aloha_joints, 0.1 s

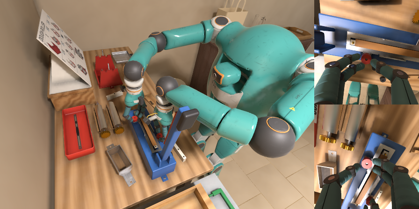R joints 85 32 -63 72 -102 93 30, 541 -66 104, 0 0 -100, -90 -43 0, 27, tips 0 -22 145, 12 22 146, -12 22 147. L joints 88 40 -73 93 -95 87 -12, 473 61 103, 1 0 -100, 13 -99 0, 17, tips 0 17 143, 12 -22 147, -12 -11 143. Torso joints 474. Base. Camera 696 432 654, -34 -66 -67, -91 41 7
[1.543, 0.695, -1.279, 1.615, -1.661, 1.510, -0.206, 0.14, 0.000, 0.017, 0.143, 0.012, -0.022, 0.147, -0.012, -0.011, 0.143, 1.481, 0.553, -1.094, 1.263, -1.784, 1.627, 0.527, 0.21, 0.000, -0.022, 0.145, 0.012, 0.022, 0.146, -0.012, 0.022, 0.147, 0.474, 0.000, 0.000, 0.000]

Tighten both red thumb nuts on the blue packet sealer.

[1.543, 0.691, -1.275, 1.611, -1.663, 1.514, -0.101, 0.12, 0.000, 0.017, 0.144, 0.012, -0.022, 0.147, -0.012, -0.009, 0.143, 1.495, 0.565, -1.123, 1.274, -1.761, 1.608, 0.083, 0.21, 0.000, -0.023, 0.145, 0.012, 0.021, 0.147, -0.012, 0.021, 0.147, 0.474, 0.000, 0.000, 0.000]
